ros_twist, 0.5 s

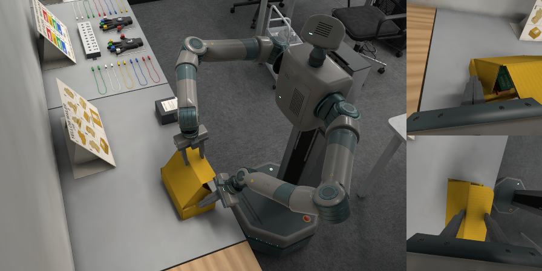R 616 45 210, -11 0 -99, -99 -1 11, 61. L 643 195 94, 57 -27 -78, -7 -96 28, 0. Base. Camera 1030 894 1427, -31 -58 -75, -90 43 4

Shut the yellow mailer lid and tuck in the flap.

right_twist: {linear: {x: -0.004, y: -0.001, z: -0.055}, angular: {x: -0.01, y: -0.37, z: 0.00}}
right_gripper: {position: 0.061}
left_twist: {linear: {x: 0.000, y: -0.001, z: -0.012}, angular: {x: 0.01, y: -0.01, z: 0.00}}
left_gripper: {position: 0.005}
cmd_vel: {linear: {x: 0.000, y: 0.000}, angular: {z: 0.000}}
